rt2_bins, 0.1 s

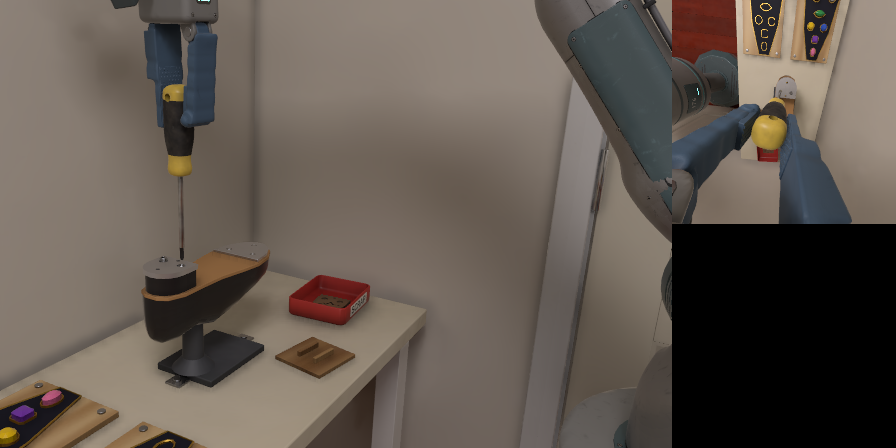R 610 170 338, -1 -3 -100, 100 -8 -1, 31. Camera 50 686 438, 52 -80 -28, -83 -55 4

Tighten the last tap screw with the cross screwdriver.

0 128 128 129 130 128 162 254
